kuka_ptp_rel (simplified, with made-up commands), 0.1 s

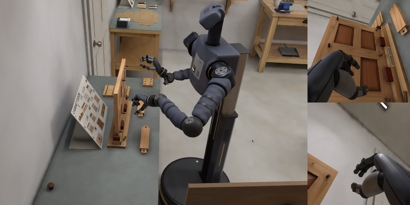R joints -43 19 8 126 39 50 -26, 365 -351 329, 96 -26 5, -4 2 100, 22, tips 15 29 124, 24 65 125, 6 65 125, -10 40 66, -22 39 60. L joints 64 44 -93 122 16 -33 14, 478 5 219, 61 -16 -78, -6 97 -24, 30, tips 15 -16 124, 15 -78 125, 6 -43 75, -10 -41 67, -22 -39 60. Torso joints 792. Base. Camera 759 1440 1268, -22 -80 -56, -97 23 5

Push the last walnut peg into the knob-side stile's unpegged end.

R: GRIP(22.0)
L: PTP_REL {A1 2.38, A2 -0.55, A3 -4.92, A4 -4.71, A5 1.89, A6 7.27, A7 -5.06}
L: GRIP(29.4)
